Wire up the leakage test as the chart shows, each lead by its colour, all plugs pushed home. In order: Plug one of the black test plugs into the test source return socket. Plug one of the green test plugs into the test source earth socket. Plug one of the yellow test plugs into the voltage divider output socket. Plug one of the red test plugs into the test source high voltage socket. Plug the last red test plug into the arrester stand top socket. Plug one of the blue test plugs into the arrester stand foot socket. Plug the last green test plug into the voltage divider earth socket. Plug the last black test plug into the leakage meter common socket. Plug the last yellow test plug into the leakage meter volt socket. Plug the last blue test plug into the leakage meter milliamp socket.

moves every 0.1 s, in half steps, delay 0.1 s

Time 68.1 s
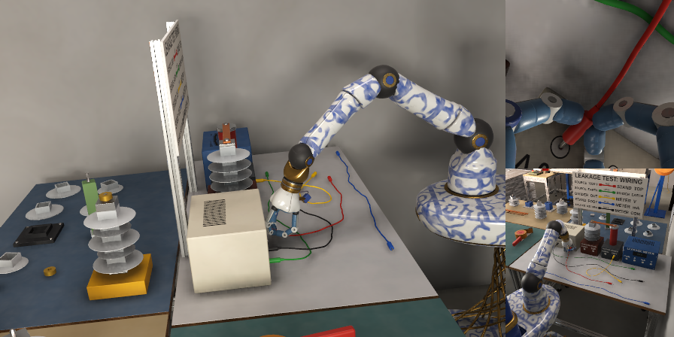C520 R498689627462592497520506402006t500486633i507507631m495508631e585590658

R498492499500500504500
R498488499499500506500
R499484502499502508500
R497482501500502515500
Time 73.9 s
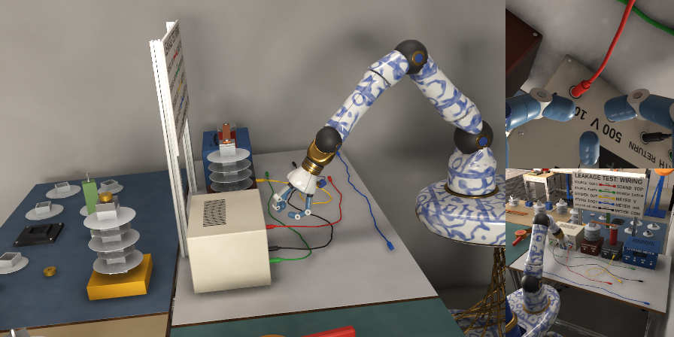C520 R505672626443582498515509402029t500478632i519511633m480511633e603573651

R512486536500512496500
R522482569500526491500t500498500
R530482596498540486500
R534486611497550481500
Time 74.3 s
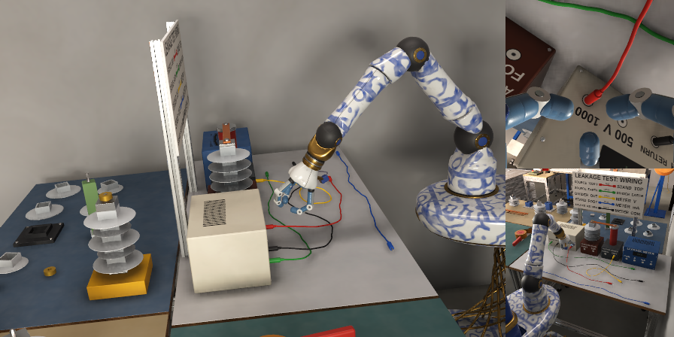C520 R508670634445584504506508401032t500476632i521512633m479512633e605571653

R536490621496556481500
R539496624494558480500
R540500627491558481500
R540502627489558480500
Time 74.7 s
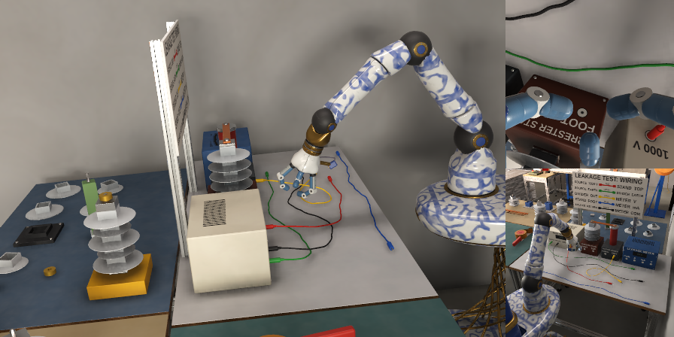C520 R516668659461590518469506405032t500476633i521512633m479512633e608568660

R538504626487560481500
R538508626485560485500
R540508627484558486500
R540510627483558488500
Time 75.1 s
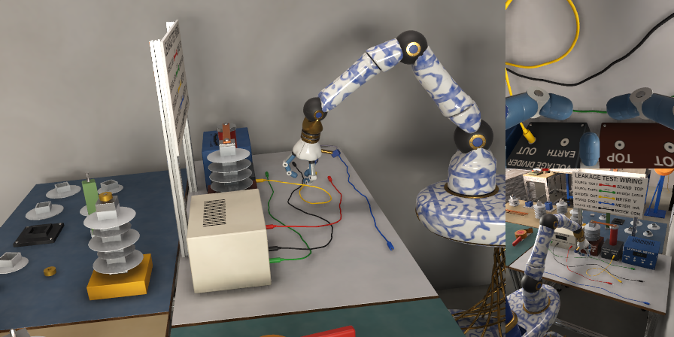C520 R525669685481596521433503425032t500476633i521512633m479512633e607569668

R540512627483556488500
R541516625482556492500
R543520626481556494500
R541524621482552496500
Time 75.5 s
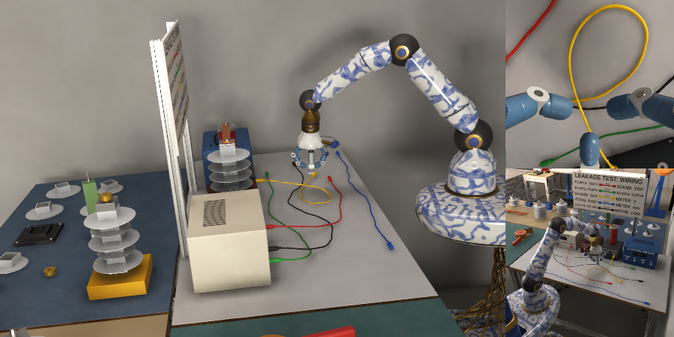C520 R533672711496599513409502458032t500476633i521512633m479512633e604573680

R538526613484544497500
R533530593489532500500
R525530572493520501500
R515526546
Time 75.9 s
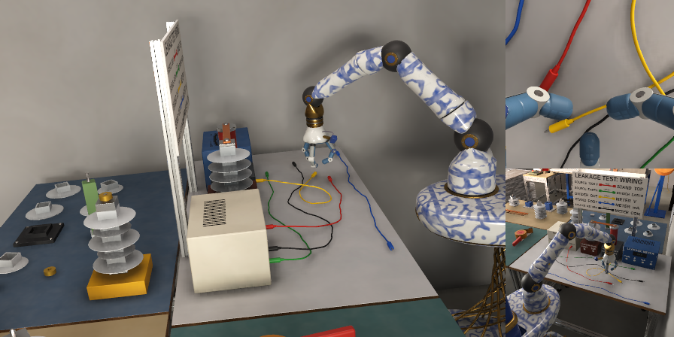C520 R541677734500600501401501489032t500476633i521512633m479512633e603580694

R510520526
R504510511
hold
hold
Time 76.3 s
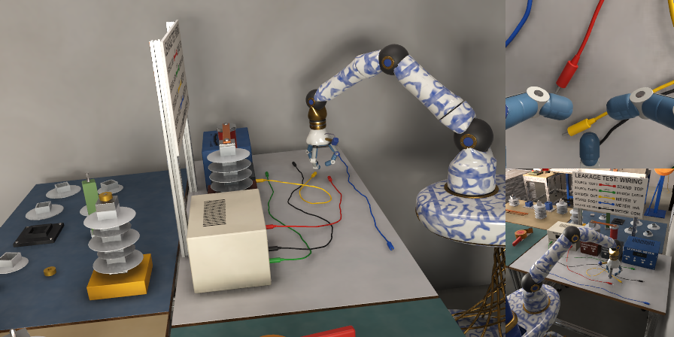C520 R544682741500600500400500493032t500476633i521512633m479512633e602583698

hold
R505506498
R512514497500502500500
R520526494
R526536492500504500500
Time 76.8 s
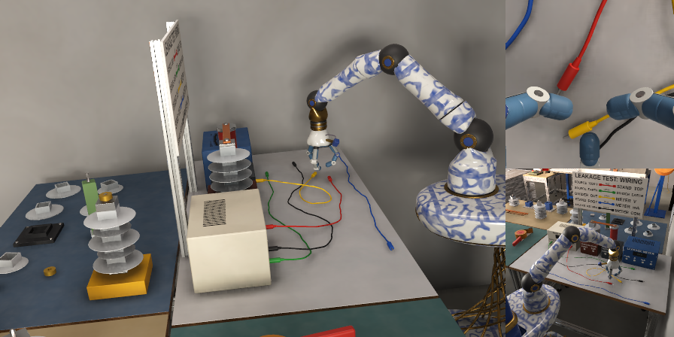C520 R545683741500600500400500493032t500476633i521512633m479512633e602582698

R523544493
R520544494
R513538495
R508530497500502500500
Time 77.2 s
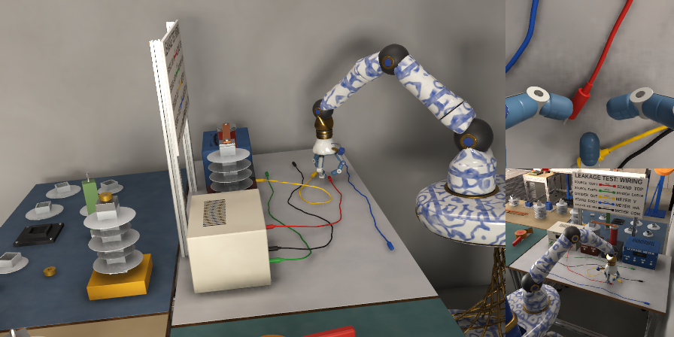C520 R549692739500600500400500495032t500476633i521512633m479512633e602583699

R503520499
R500512500
hold
Rm499501500
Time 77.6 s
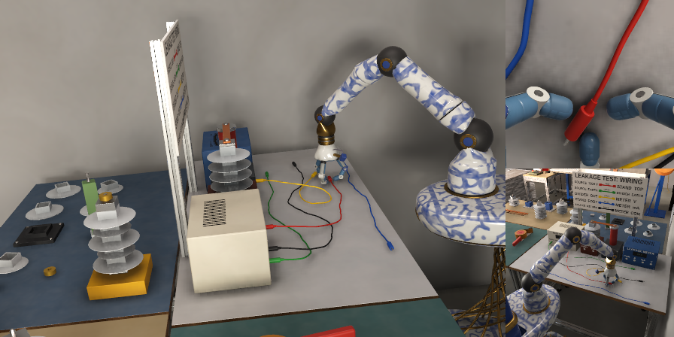C520 R550696739500600500400500496032t500476633i521512633m479512633e601584700

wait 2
R500500500500498500500t500505500i496498500m504498500
R500500500500496500500
R499500502500496500500i496498500
Rt500503500i496498500m504498500
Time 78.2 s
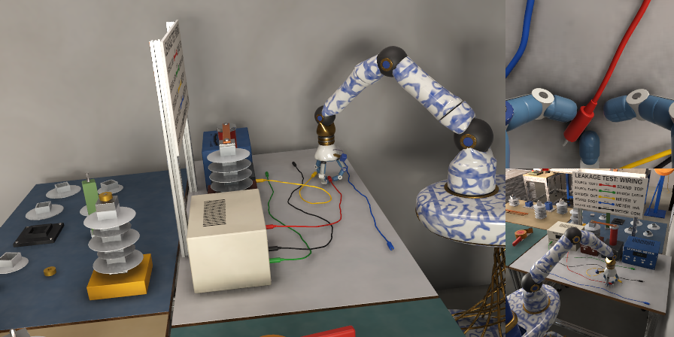C520 R550696739500600500400500494025t500480632i518510632m482510632e601584700

Rt500503500i496498500m504498500
Rt500503500i496498500
Rt500504500i496497500m504498500
Rt500498500i496497500m499500500
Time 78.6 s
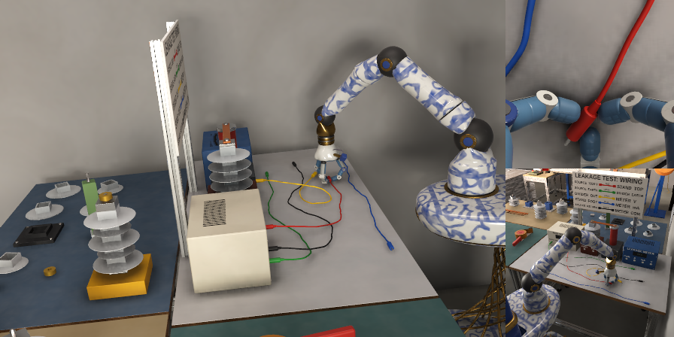C520 R550696739500600500400500494017t500483633i514508632m485509632e601585700

Rt500499500i500499500m500499500
Rt500506496i493496495m507495495
Rt500513492i487492489m515491489
Rt500516489i482490484m519489484
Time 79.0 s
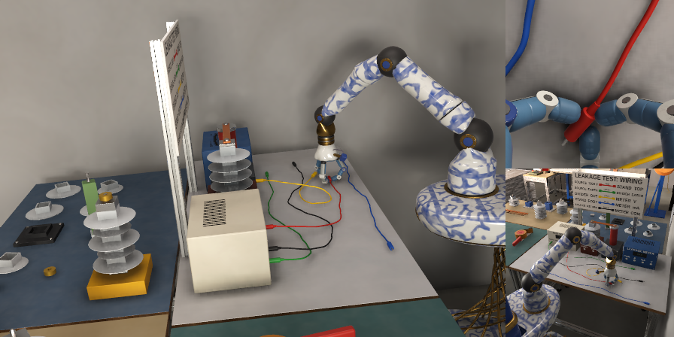C520 R550696739500600500400500494012t500484632i510507631m488507631e601585700

R500496500t500515490i484489485
R500488500t500515491i485489487m513490488
R500472500
R502456501t500512494i489491491m509491492
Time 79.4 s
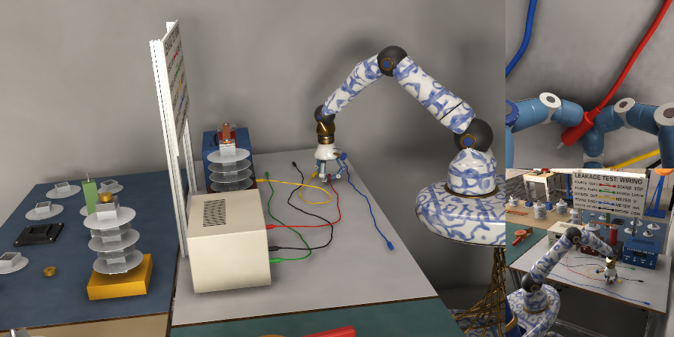C520 R550695739500600500400500494007t500485631i507507629m494507629e602584700

R502454501t500511494i490491492m508492493
R500460500
R500478500
R500492500
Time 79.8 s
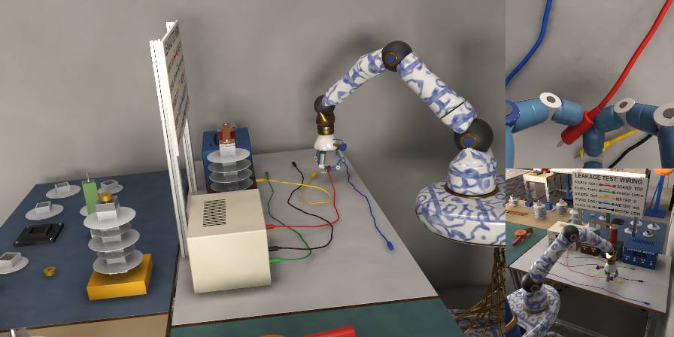C520 R550686739500600500400500494007t500485632i507508630m493507630e605580698

hold
hold
R495488491503492499500
R490474478504480500500
R480464456507464499500
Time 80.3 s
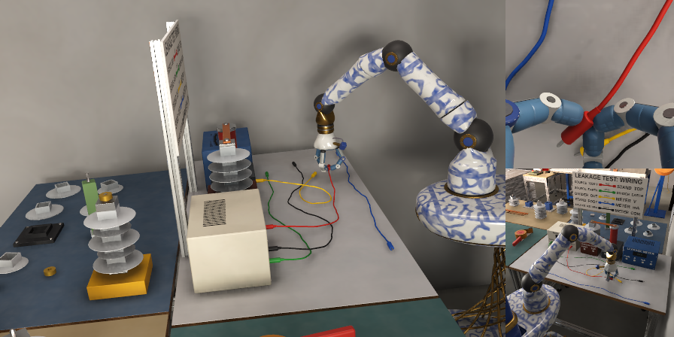C520 R550685739500600500400500492007t500485632i507508630m493507630e605580697

R470462439511448500500
R462470424513438501500
R458478418514434504500t500513492i488489489m511490490
R453488414514432504500t500515491i486488487m512489488
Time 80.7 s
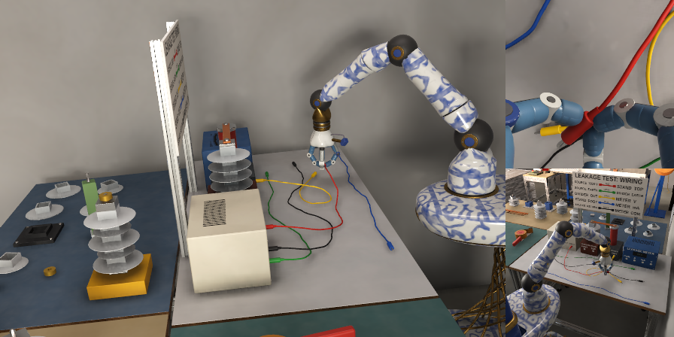C520 R544678727498600508409501459007t500485632i507508630m493507630e607574689

R449494412513432506500t500516490i485488486m514488487
R447500413511432509500i484488485
R448504416510432511500m514488486
R446508419510430513500i484487485
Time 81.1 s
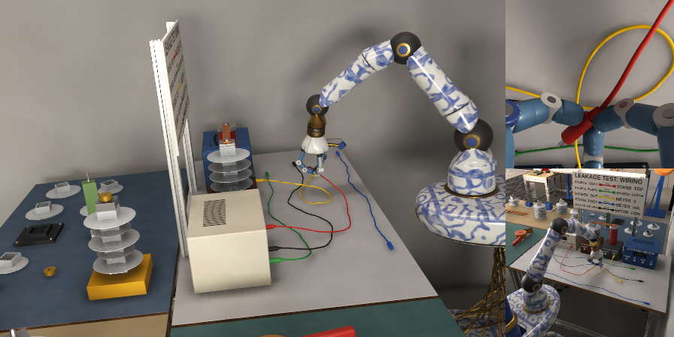C520 R534677709488598514439504421007t500486632i507507630m494507630e607572682

R443514420508430512500
R439518425505432513500
R435520430502434514500
R430526436500438515500
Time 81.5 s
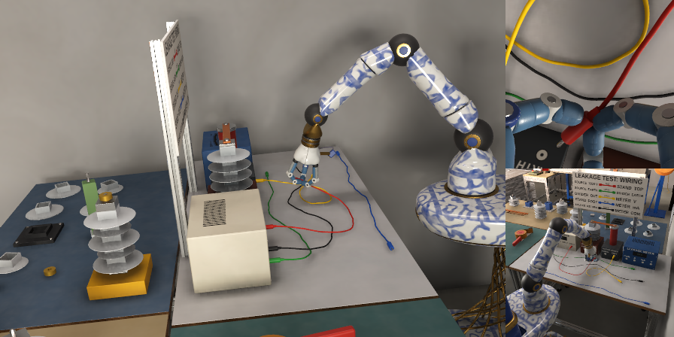C520 R521679692474596510485507401007t500485632i507507631m494507630e604573681

R428530444501446513500
R431532458500464511500
R439530471499480506500
R456522485498492504500
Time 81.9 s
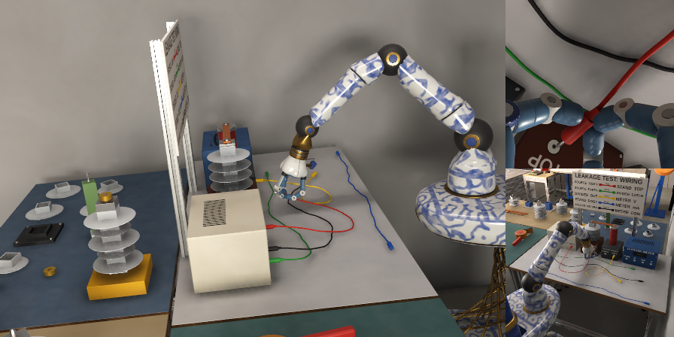C520 R506685680464593500522508403007t500485632i507507631m494507630e596581685

R475514493
R491506500499500502500t500515491i486488487m513489488
Rt500512493i489490490m509491491
hold
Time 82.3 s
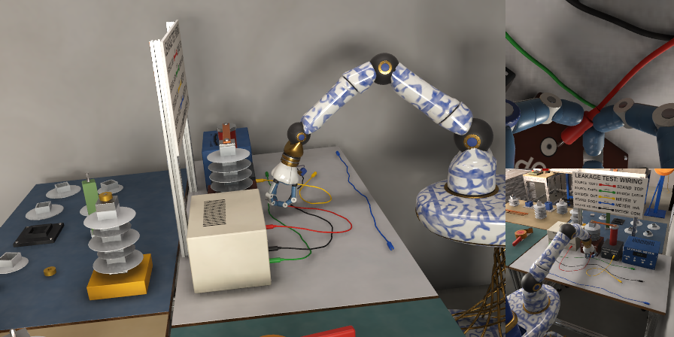C520 R500688677463593498526508404007t500485632i507507631m494507630e592587685

Ri489490490
R497500501
R494500499
R487500499
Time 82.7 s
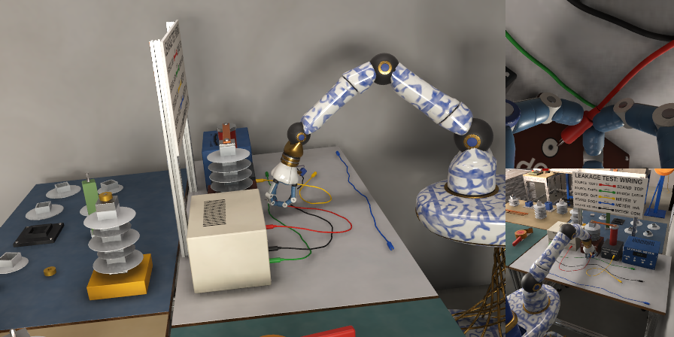C520 R500688678463593497526508404007t500485632i507507631m494507630e592587685

R481502498
R479502497
R481502498
R486502498
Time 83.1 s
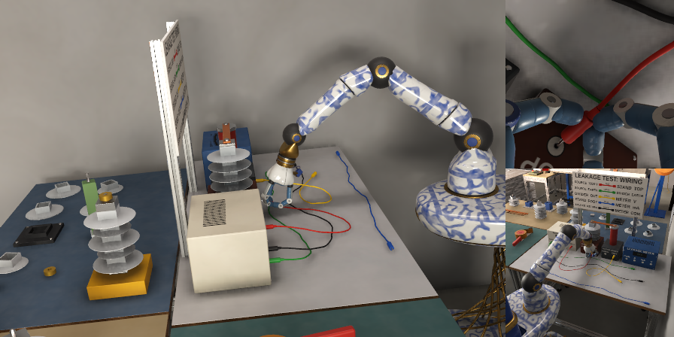C520 R496689677463593497526508404007t500485632i507507631m494507630e589589685

R490502498
R493500497
Rt500513492i488490489m510490490
Rt500515490i486488487m512489488
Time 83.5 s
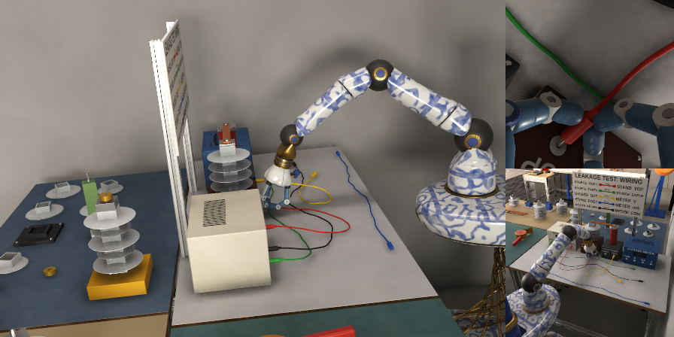C520 R494689677463593497526508404007t500485632i507507631m494507630e588591685

Rt500516489i484487485m514488486
Rt500517489i484487484
R497498501499500502500
R497496501m514488485
R497492501500500504500
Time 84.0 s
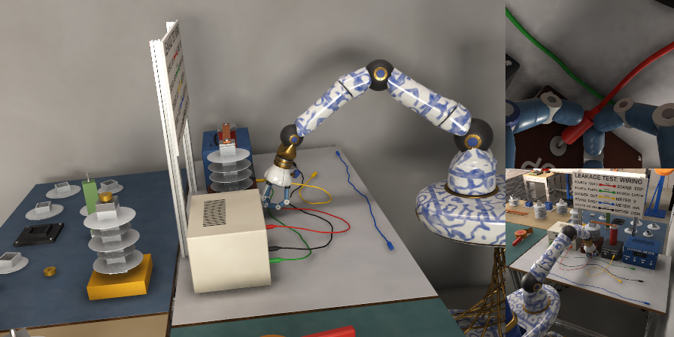C520 R494689677462593497526508404007t500486632i507507631m494507630e588591685

R497488501501502507500
R497484501500502511500
R496482498500502515500
R496482498497504521500
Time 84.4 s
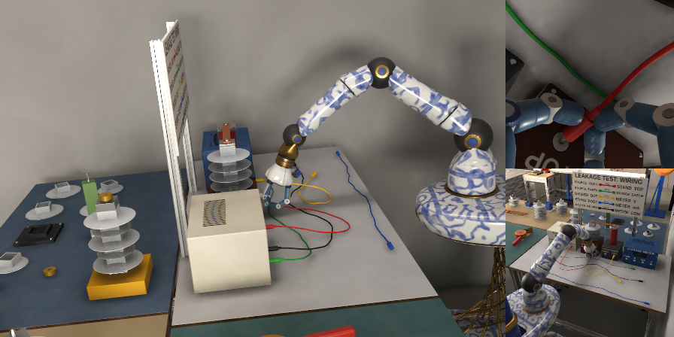C520 R494688677458591498525509404006t500486632i507508631m495508630e589589684

R495482496498504523500
R495484498498502523500
R495486498500502520500
R496488498501502513500t500518487i483487484m514486485
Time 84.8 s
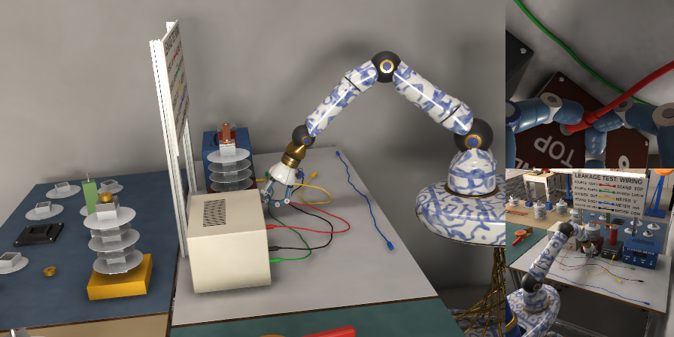C520 R494685677446584498521511403007t500485633i507507631m496508630e593584682

R496494498
R494498499500500500500
R495500498500500496500
R495502498500500496500
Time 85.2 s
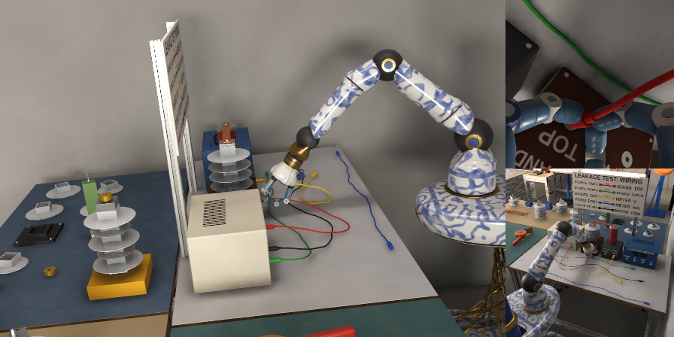C520 R493685677442581499520513403006t500485634i507506631m496508630e593583680

hold
hold
hold
R492500499
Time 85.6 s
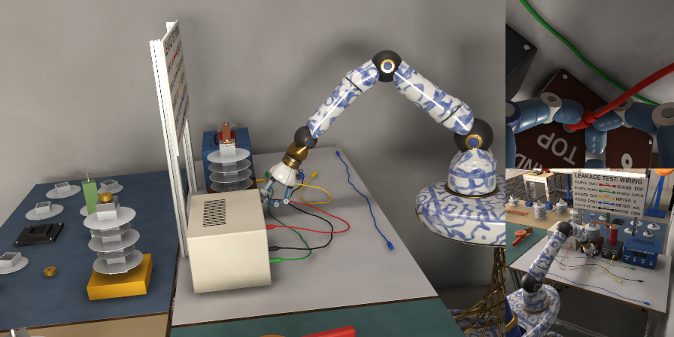C520 R493685677444583499520512403006t500485634i507506631m496508630e593584681

R490498498
R486498496
R482498496
R480498496
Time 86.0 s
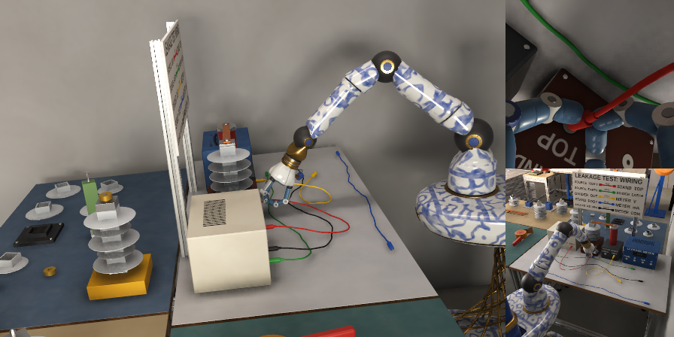C520 R493685677444583499520512403006t500485633i508506631m496508630e592584681

R482498496
hold
R486498496
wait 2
R488498497
R492498499
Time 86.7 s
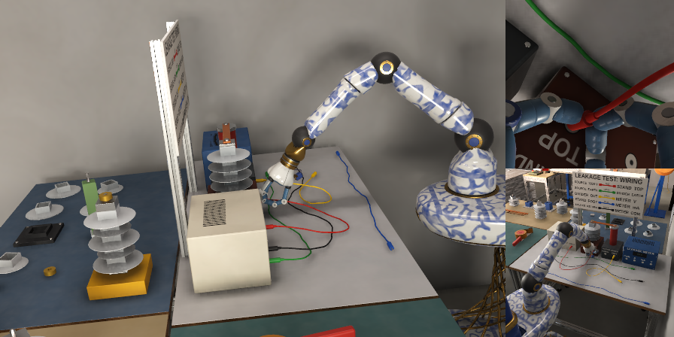C520 R492685677444583499519512403006t500485633i508506631m497508630e591585681

R496498498
R500498500
R504500500
R504500500
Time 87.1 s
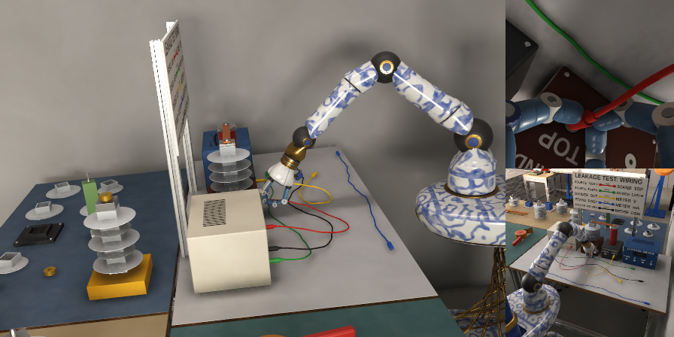C520 R492685677443582499520512403006t500485634i507506631m496508630e592585681

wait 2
Rt500517488i485489486m512489487
Rt500508493i495495494m503495494
Rt500497498i507502500m491502500
Rt500493499i512504502m486505502
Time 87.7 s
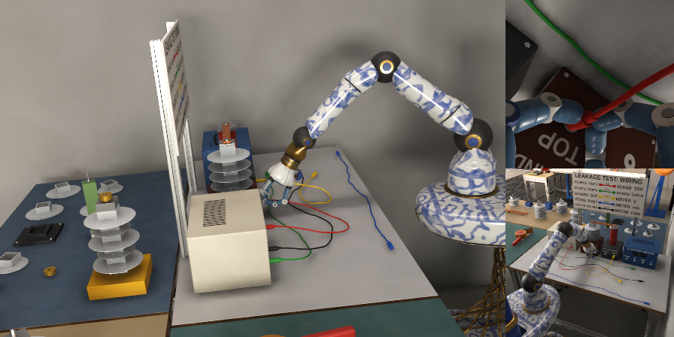C520 R492685677443582499520512403007t500485633i507507631m495508630e592585681

Rt500493500i512504503m486504503
Ri509504502m491502502
Rt500498500i503502500m494500501
hold
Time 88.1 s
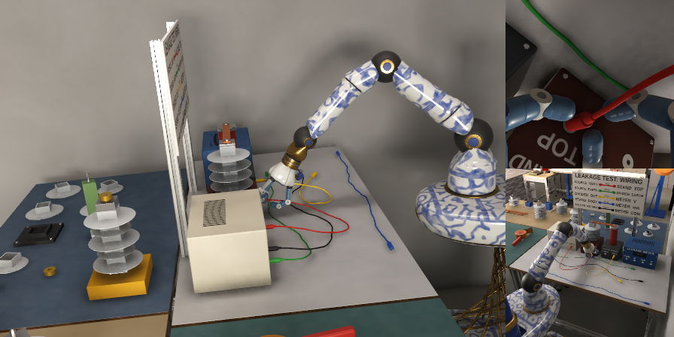C520 R493685677443582499520512403027t500477633i519511633m484512631e592584681

R498498499t500501500m494499502
Rt500501500m494499502
Rm493499502
R498498499
R499498497m493499503
R502498496m493499503
R506492496m493500503
R512482497m493500502
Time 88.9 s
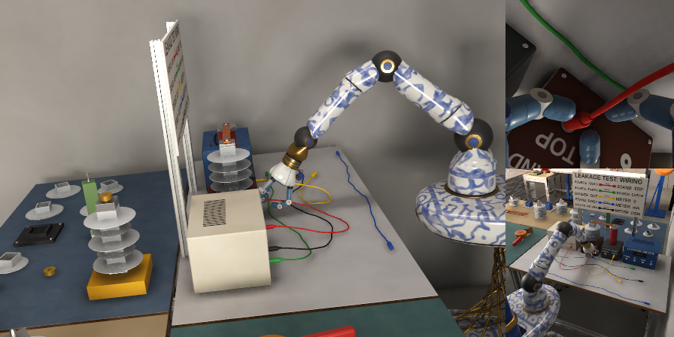C520 R493685677443582499520512403027t500478633i519511632m482510632e593584681

R522466499m495501501
R532452501m501501499
R534448502m504501498
R530456502m505500498
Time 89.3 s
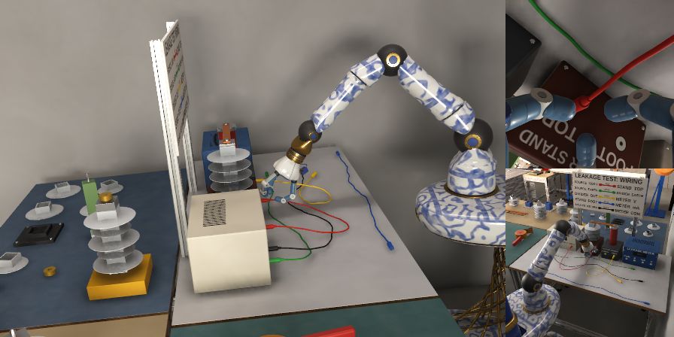C520 R497679676443582499520512403031t500478633i519511632m476511634e598579681

R519470502m503500499
Rm502500500
R503496499
R500500500
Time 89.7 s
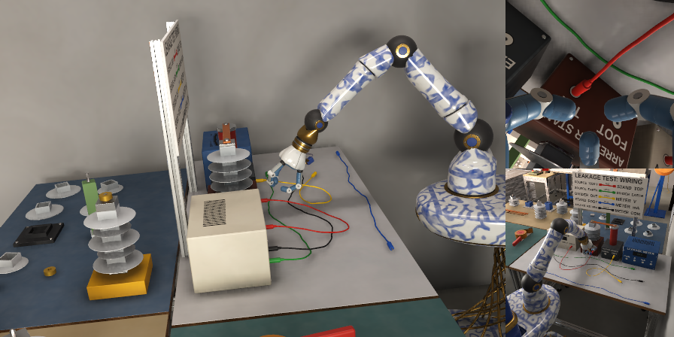C520 R502672677443582499520512403028t500478633i519511632m480511632e604574681

hold
R507496494499498497500t500497500i502501500m498501500
R517490486499494497500
R538484469501486494500
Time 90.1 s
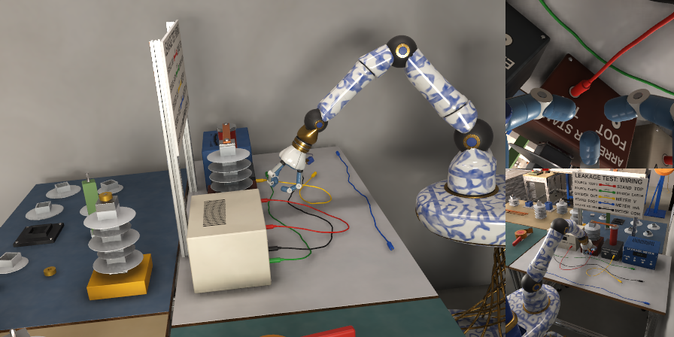C520 R502672676444583498521512403029t500477633i519511632m481511633e604574681

R558480449500474489500
R577484436503464484500
R587488427504458482500
R589494421504454480500
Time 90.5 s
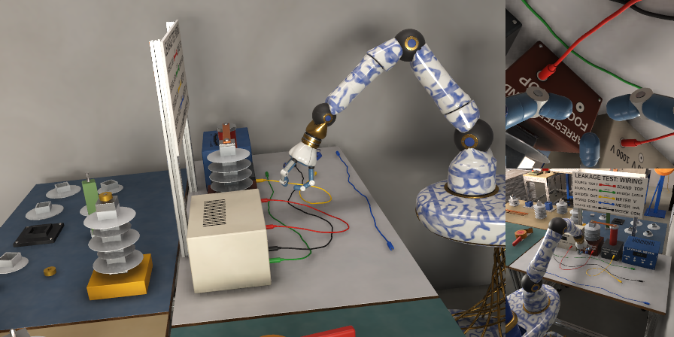C520 R514669666451586491537511408033t500475633i521512632m479512633e611569683

R592498420505452478500
R592502420507450479500
R592504420509450480500
R592504420511450481500
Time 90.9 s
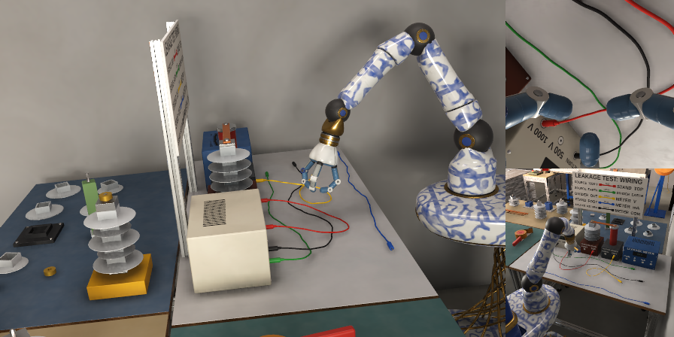C520 R533668650467593482566509426033t500475633i521512632m479512633e618566684

R592506420513450482500
R592510420514450484500
R593512419517450486500e500492461
R593514419517450486500
